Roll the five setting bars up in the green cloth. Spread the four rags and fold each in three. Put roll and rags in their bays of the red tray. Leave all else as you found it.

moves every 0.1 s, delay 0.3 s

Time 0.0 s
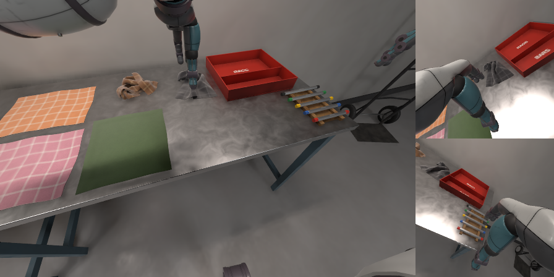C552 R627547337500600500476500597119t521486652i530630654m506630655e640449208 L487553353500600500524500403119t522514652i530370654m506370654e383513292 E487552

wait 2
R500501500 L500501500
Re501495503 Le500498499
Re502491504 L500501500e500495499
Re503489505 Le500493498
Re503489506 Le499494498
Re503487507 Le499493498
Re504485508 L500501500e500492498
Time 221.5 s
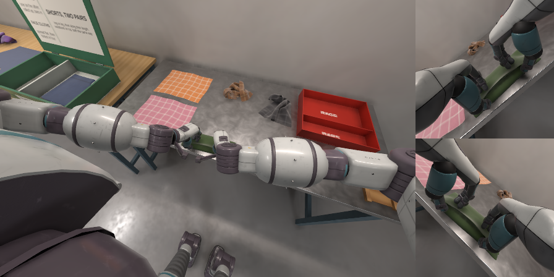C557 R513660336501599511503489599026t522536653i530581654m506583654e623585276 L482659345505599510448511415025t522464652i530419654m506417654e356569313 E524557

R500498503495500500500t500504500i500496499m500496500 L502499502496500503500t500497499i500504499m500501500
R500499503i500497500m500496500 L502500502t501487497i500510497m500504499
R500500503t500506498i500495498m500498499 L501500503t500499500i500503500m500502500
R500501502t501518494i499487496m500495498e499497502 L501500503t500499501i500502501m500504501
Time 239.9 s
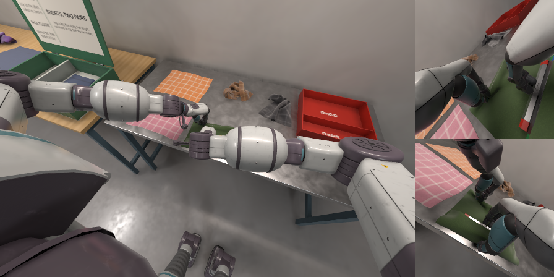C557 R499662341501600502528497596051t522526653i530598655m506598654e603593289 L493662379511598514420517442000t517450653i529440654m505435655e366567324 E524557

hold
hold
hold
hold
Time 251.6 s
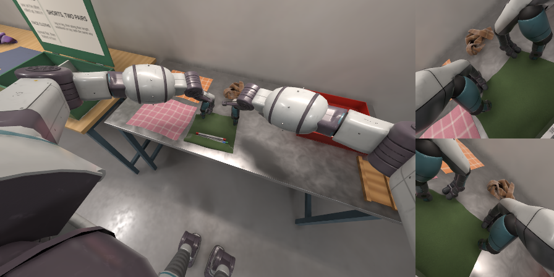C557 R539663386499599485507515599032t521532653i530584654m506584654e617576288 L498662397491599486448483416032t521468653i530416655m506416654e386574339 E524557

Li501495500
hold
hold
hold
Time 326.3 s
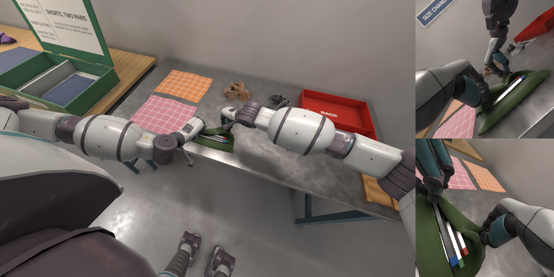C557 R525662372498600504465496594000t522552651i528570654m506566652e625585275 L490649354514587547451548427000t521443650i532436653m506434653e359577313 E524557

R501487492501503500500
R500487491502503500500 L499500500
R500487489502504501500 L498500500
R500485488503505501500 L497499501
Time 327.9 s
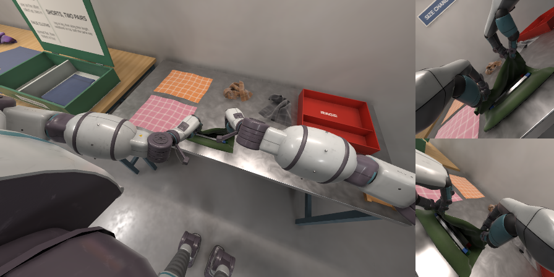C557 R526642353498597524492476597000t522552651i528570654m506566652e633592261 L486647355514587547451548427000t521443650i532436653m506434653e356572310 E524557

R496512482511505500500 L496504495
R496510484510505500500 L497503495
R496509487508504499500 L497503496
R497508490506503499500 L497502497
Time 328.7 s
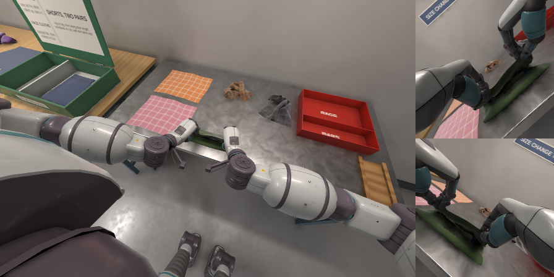C557 R523649341503588548505452587000t522552651i528570654m506566652e628610247 L483650352514587547451548427000t521443650i532436653m506434653e354571309 E524557

hold
hold
hold
hold
hold
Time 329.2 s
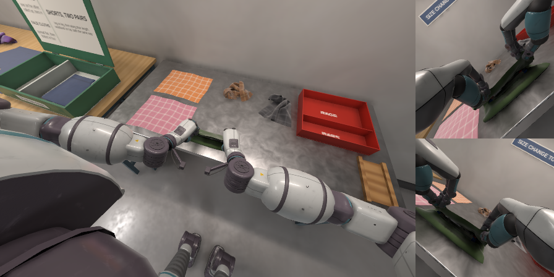C557 R523649341503587550506450587000t522552651i528570654m506566652e628611246 L482650352514587547451548427000t521443650i532436653m506434653e354571308 E524557

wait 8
R499502497499501500500e499500502 L499502497498500499500
R498505493497502500500e498502502 L497505494495499497500
R497508490495502500500e496504501 L496508491493499496500
R497509489494503500500e495506501 L496509490492499496500
R497509490494503501500e495505501 L497509491492499497500
R497510492493502501500 L498509493493498499500
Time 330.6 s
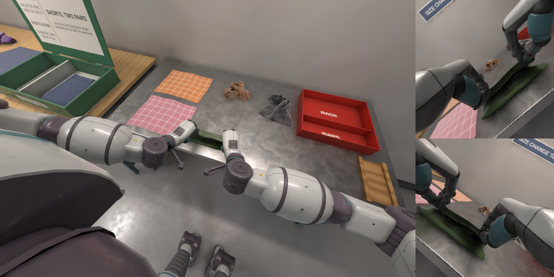C557 R523650339504588548507452587000t522552651i528570654m506566652e627611246 L482651351516588545452546425000t521443650i532436653m506434653e353570308 E524557

R498509495493502501500 L498509496493498501500
R499509498493502501500 L499509498493499503500
R500509500492502501500 L500508499493499504500
R500509500492501501500 L501508499493498504500
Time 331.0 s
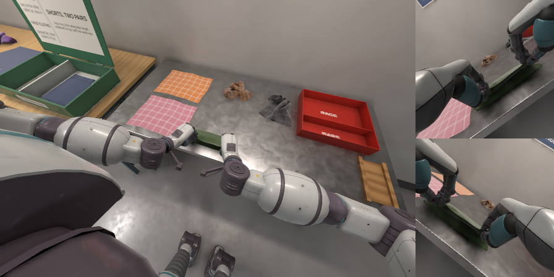C557 R521655334504592539511461592000t522552651i528570654m506566652e625613247 L481655347518592534456539419000t521443650i532436653m506434653e352569307 E524557

R500508500492501501500 L501508500493498504500
R500507500493501501500 L500507500494499503500
R500505500494501500500e498498507 L500506500495500503500
R500504500496501500500e499498506 L500504500496500502500
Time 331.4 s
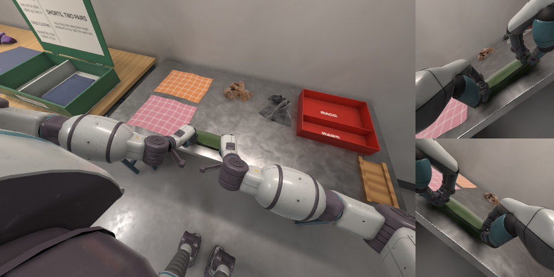C557 R521659334504596528514471595000t522552651i528570654m506566652e624614248 L481659346513596525456528415000t521443650i532436653m506434653e354570308 E524557

L500502500
R500502500499500500500 L500501500499499501500
R500501500
L500500500
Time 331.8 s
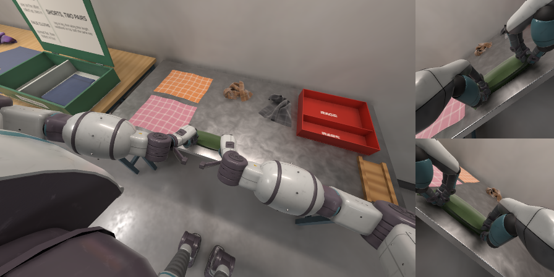C557 R521661333503598522515478596000t522552651i528570654m506566652e623614250 L480661345510598519455522413000t521443650i532436653m506434653e355571310 E524557

hold
hold
R500501499497500501500t503523490i501482492m500495498 L499500499498500501500t504480491i497515493m500507496
R500501498495500501500t501511496i501490496m500499500 L499501498496500502500t502492497i497507497m500503498
R500501497494500501500t500496501i501500500m500506502 L499501498495500502500t501509502i498496500m500495500e502494505
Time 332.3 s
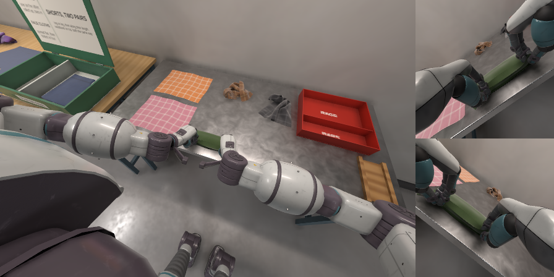C557 R521661333503598521515479597000t522552651i528570654m506566652e623614251 L480661345509598518456520413000t521443650i532436653m506434653e355571310 E524557

R499502497494500501500t499492502i500502500m500507502 L499501498494500503500t501511503i498496501m500497501
R499502497494500501500t499487502i500506500m500511502 L498500498494500503500t501516503i499492501m500494501
R500501497494500501500t499491502i500504501m500504501 L498501497494500503500t501510502i499495501m500497501
R500500497494500501500t500494501i500506501m500505501 L498500498495500503500t500507500i500494500m500495500
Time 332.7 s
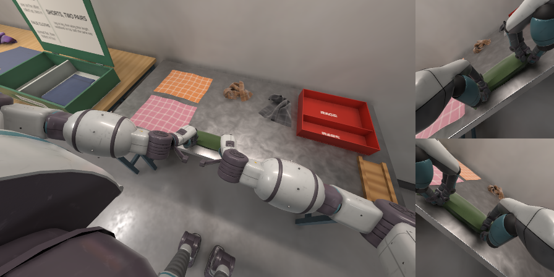C557 R521661332502599515515484598000t522552651i530571654m506567653e623613251 L480662344507599514456516412000t520444650i531434654m506432654e356570311 E524557

R499500497494500501500i500504501m500503501 L499500498495500503500t500501500i500499500m500499500
R499501498493500501500t500496500i500508500m500507500 L499500498494500503500t500503500i500496500m500496500
R499500498494500501500t500499500i500503500m500503500 L499500498494500502500t500501500i500498500m500498500
R500500498494500501500t500497500i500505500m500506500 L499500498495500502500t500505500i500495500m500495500
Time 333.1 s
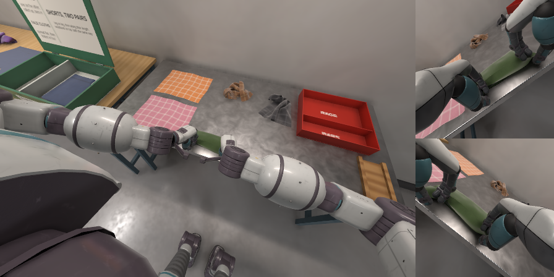C557 R521662331501600508516492598014t521541653i530575655m506575654e623613252 L479662343503600507455508411010t521458653i530427655m506427655e356569313 E524557

R500500497494500501500t500495500i500507500m500508500e501496506 L498500497495500503500t500507500i500493500m500492500
R499500496t500494500i500505500m500509500 L498500496t500508500i500492500m500490500
R499500495 L499500495m500491500
R498501493 L498501494
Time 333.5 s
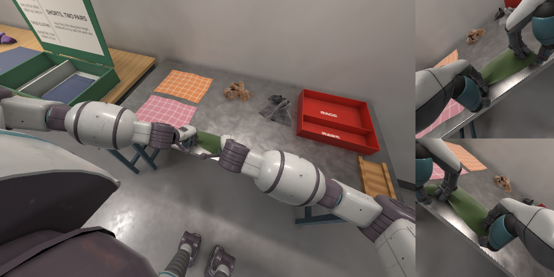C557 R520662329499600498516502599023t521538653i530581655m506580655e622612254 L478662342499600498455498411017t521461653i530424654m506423654e357568314 E524557

R497501492i500499500m500501500 L497501493m500496500
R497501491i500498500m500498500 L497501491
R497500491m500496500 L497501490m500500501
R498501491m500496500 L497501490m500503500
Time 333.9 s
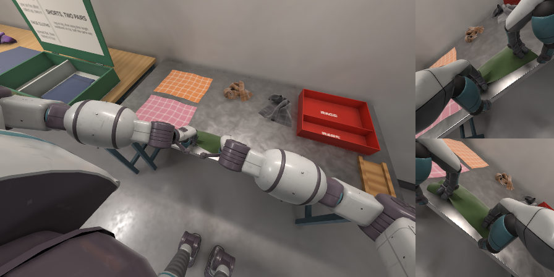C557 R520662327499600495516505599035t521532653i530586655m506589655e622612254 L478662340498600496455495411033t521468653i530416654m506413654e357568314 E524557

R497501491m500497500 L497500491m500504500
R497500490 L497500490
R496500490e500500499 L497500490
R497500490 L497500490
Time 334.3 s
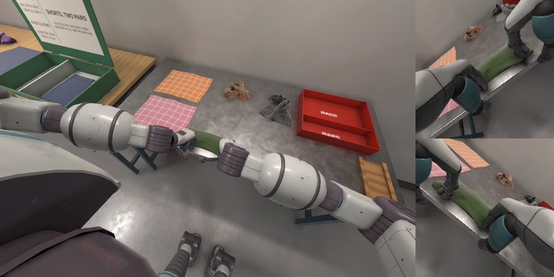C557 R519662323499600495516505599033t521532653i530584655m506586655e622613253 L476662336498600496455495411034t521468653i530416654m506412655e356568312 E524557

R497500490 L497500490
R497501489 L497501489
R497500490 L497500490
R497499492 L497500492
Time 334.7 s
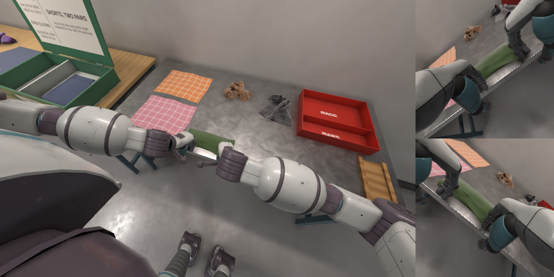C557 R517662319499600495516505599032t521532653i530584655m506584655e622614252 L475662332498600496455495411033t521468653i530416654m506415654e355567311 E524557

R498500495 L498500495
R499500497 L499500498
hold
R500500500
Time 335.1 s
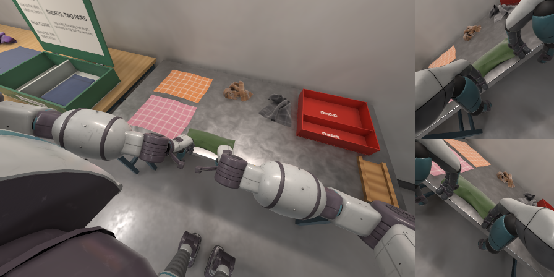C557 R516662315499600495516505599032t521532653i530584655m506584655e621615250 L474662328498600496455495411033t521468653i530416654m506415654e354567310 E524557

hold
R499499501 L500499500
R498495503501501500500 L496494503
R497491507502501499500 L491489506
R495486510503502499500e494497513 L486483508
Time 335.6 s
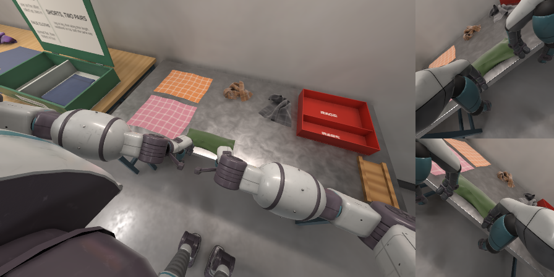C557 R516662314499600495516505599032t521532653i530584655m506584655e621615250 L474662327498600495455495411033t521468653i530416654m506415654e353567310 E524557

R493484512504502499500 L484480509
R492485514505503499500 L483479511
R491490516505503499500 L483480512t500502500i500497500m500498500
R489494520505503499500 L483480513500501500500t500506500i500494500m500494500
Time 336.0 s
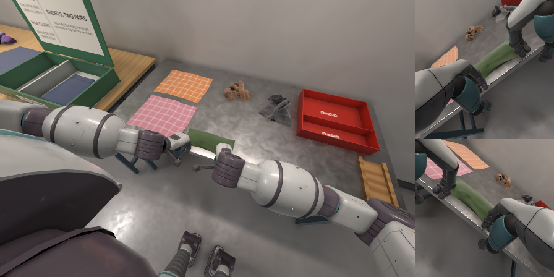C557 R515659317500600498517502598032t521532653i530584655m506584655e619615253 L470658329497600496455495411033t521468653i530416654m506415654e350562307 E524557

R486496523505503499500e481502519 L484481514500502499500t500509500i500491500m500491500
R483499527505504498500e478502522 L483481517501503499500t501511500i500489500m500489500
R481499530506504498500e475503522 L482480519502503499500t501509500m500491500
R480500531506503498500e474503520 L482480520503504498500i500495500m500495500
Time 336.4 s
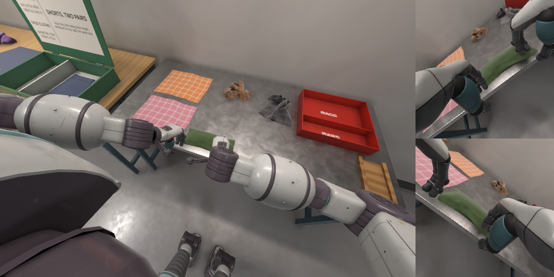C557 R512654323501600504521496598032t521532653i530584655m506584655e614616259 L464650333498600496455495411035t521469653i530414654m506415654e345551302 E524557

R481500528506503499500e476502518 L483480520503505497500
R485499522505503499500 L483480521503506497500t500501500
R488501515 L484482521503506498500
R492504508502501500500 L485483520503506498500
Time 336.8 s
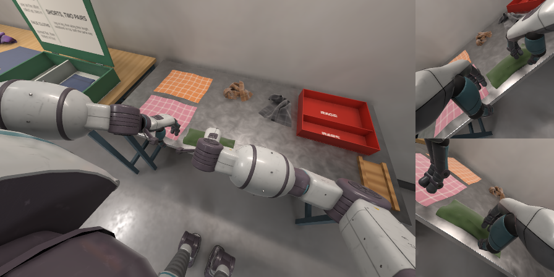C557 R503653336504599512526488596032t521532653i530584655m506584655e604617267 L456641341499600498450498413059t522481653i530403654m506402654e340540294 E524557

R495509503 L486485518503505498500
R497512499 L488487516503505498500
R497513497 L490489513503504498500e496492488
R497511495 L493492510502503498500
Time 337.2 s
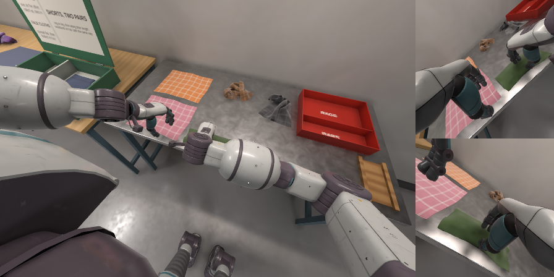C557 R498654343505599516529483594032t521532653i530584655m506584655e597618272 L450634349502600502444503417060t522482653i530402654m506402654e337531286 E524557

R497508493 L496495506
R497506490e500502498 L498498503
R497506489
R497505490
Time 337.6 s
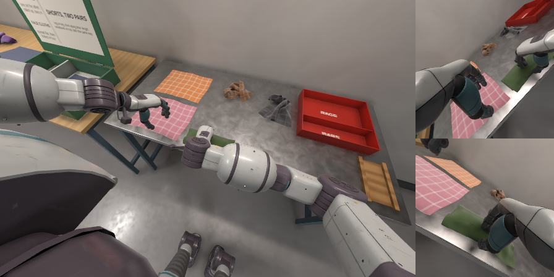C557 R497659342505599516529483594032t521532653i530584655m506584655e596620270 L445628356505600506438508422060t522482653i530402654m506402654e335527281 E524557

R497506490
R497506490
R497505490
R496503488499499500500
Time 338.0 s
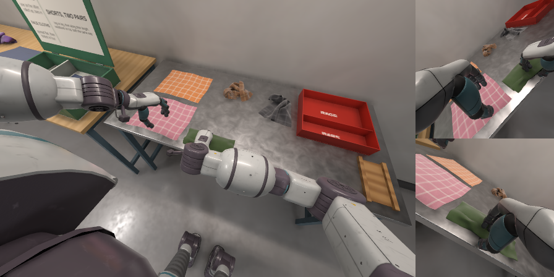C557 R496661339505598517529483594032t521532653i530584655m506584655e596621269 L445628357505600506438508422060t522482653i530402654m506402654e335526281 E524557

R495501486498499501500e499502498
R495500484496500501500i500498499
R496499484495500501500
R495499484494500501500
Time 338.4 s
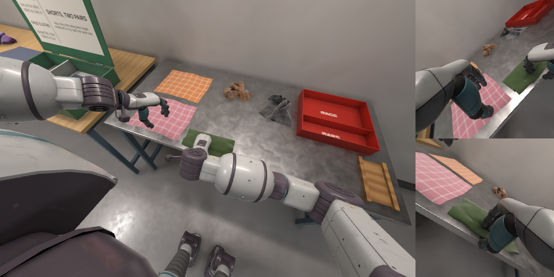C557 R494663334505599517529483594033t521532653i530585655m506584655e595623267 L445628357505600506438508422060t522482653i530402654m506402654e335526281 E524557

R495499484494500502500i500501500
R496500487495500502500
R497500491497500501500e499501500
R499499496
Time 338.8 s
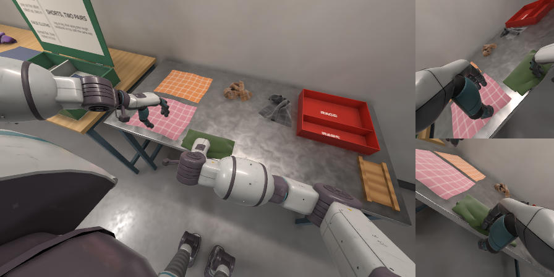C557 R492663328503599512528488595032t521532653i530583654m506584655e594625265 L445628357505600506438508422060t522482653i530402654m506402654e335526281 E524557

R499499499499500500500
R500500500
hold
hold
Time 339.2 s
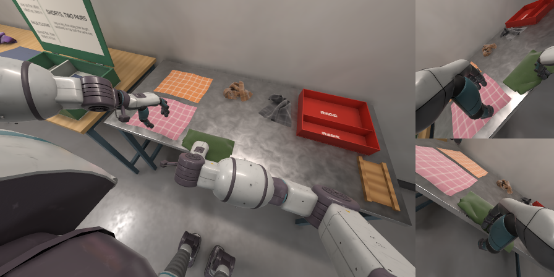C557 R491663323501600506529494596032t521532653i530584654m506584655e594626265 L445628357505600506438508422060t522482653i530402654m506402654e335526281 E524557

hold
hold
hold
hold
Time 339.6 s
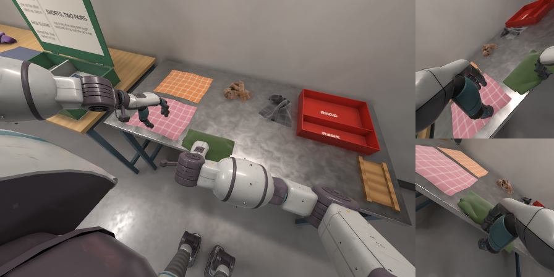C557 R491663322501600505529495596032t521532653i530584654m506584655e593626265 L445628357505600506438508422060t522482653i530402654m506402654e335526281 E524557

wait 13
R501494501t500496500i500503501m500503500
R502487503499500500500t500493500i500507501m500507500
R502481505t500490500i500510500m500510500
R503479505498500500500t500489500i500511500m500511500e500492509
R503481506t500489500i500511500m500511500e501492509
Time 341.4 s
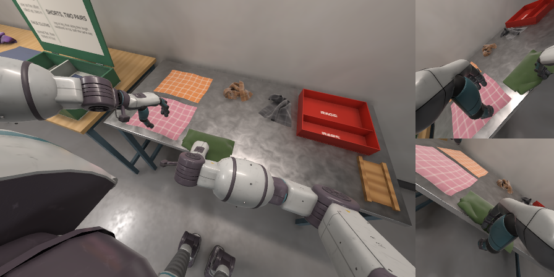C557 R491662322501600505529495596033t521531653i530585654m506585655e594626265 L445628357505600506438508422060t522482653i530402654m506402654e335526281 E524557

R504484508t500488500i500511500m500511500e502493508
R505490512t501488500i500511500m500511500e502494506
R506493517t501488500i500511500m500511500e503493506
R507496523t500491500i500509500m500509500e504492506
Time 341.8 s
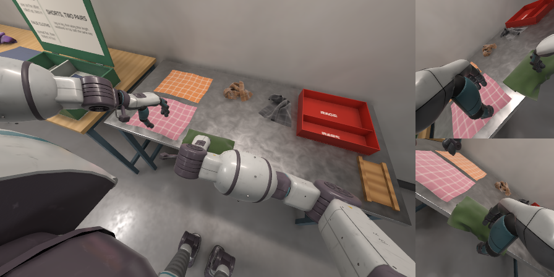C557 R492654325501600503529497596058t521519654i530597655m506597655e594623268 L445628357505600507438508422060t522482653i530402654m506402654e335526281 E524557

R508497527e504492507
R510497532e504491508
R509497533500500501500e504490508
R509498532e503491508
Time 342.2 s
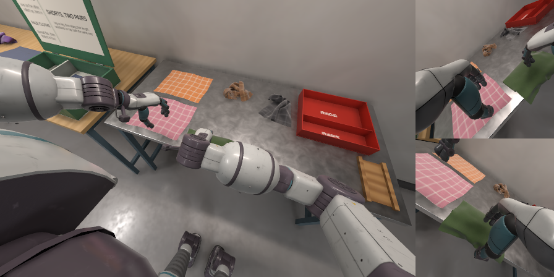C557 R494651331501600503529497596085t521505654i530611655m506611655e595620271 L445628357505600506438508422060t522482653i530402654m506402654e335526281 E524557

R509498530e502491508
R508500524
R506500520
R504506514
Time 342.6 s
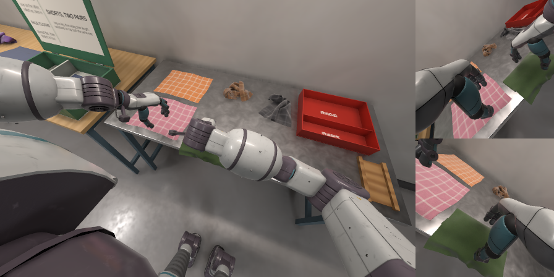C557 R498649345501600502529498596090t521503654i530613655m506613655e596616274 L445628357505600507438508422060t522482653i530402654m506402654e335526281 E524557

R503513509
R502519505
R502521504e500504496
R500520502e500503496
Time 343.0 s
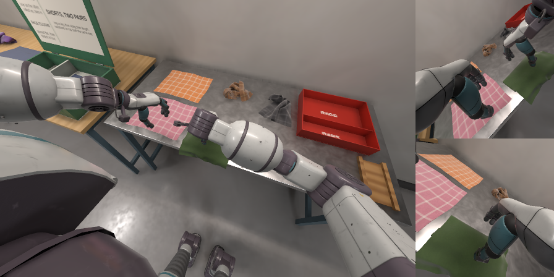C557 R501650354501600502529498596090t521503654i530613655m506613655e596614276 L445628357505600507438508422060t522482653i530402654m506402654e335526281 E524557

R500515501
R500513499
R500511499
R500510500t501501500
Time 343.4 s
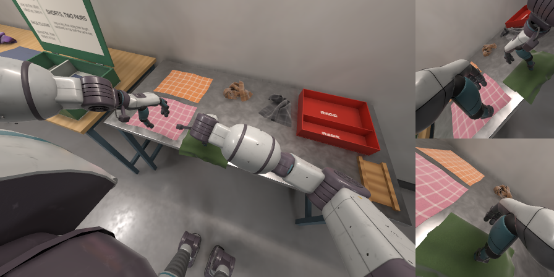C557 R501658355501600502529498596090t521503654i530613655m506613655e596616274 L445628357505600507438508422060t522482653i530402654m506402654e335526281 E524557

R501512500
hold
Rt501504500
R500501501t501504500
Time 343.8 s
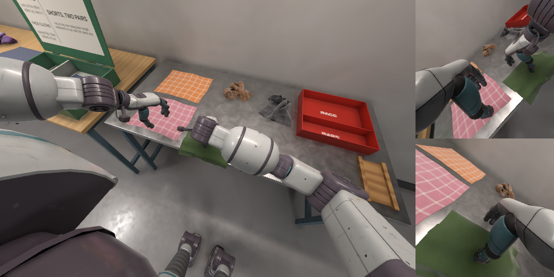C557 R501661356500600501529499596092t520501653i530613655m506613655e595618274 L445628357505600507438508422060t522482653i530402654m506402654e335527282 E524557

hold
Rt501504501
hold
hold
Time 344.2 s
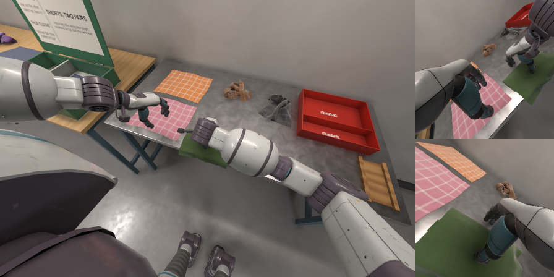C557 R501663355500600502529498596091t521501653i530613655m506613655e595618273 L445628357505600506438508422060t522482653i530402654m506402654e335526281 E524557

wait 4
Ri500498500m500498500
Rt500505500
Rt500501500i500501500m500499500
Rt500502500i500499500m500499500
Rt500510500i500494500m500496499
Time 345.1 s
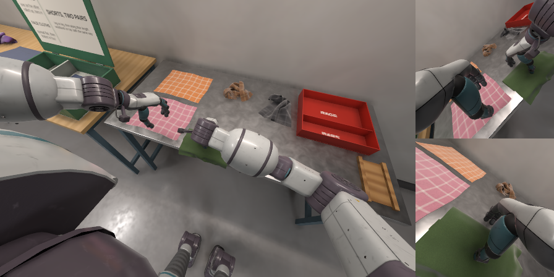C557 R501663355500600502529498596089t521502653i530612655m506612655e595618273 L445628357505600507438508422060t522482653i530402654m506402654e335526281 E524557

Rt500503500i500498500m500498500
R500501500t500505500i500499500
Rt501500500i500501500
Rt500502500i500498500m500498500
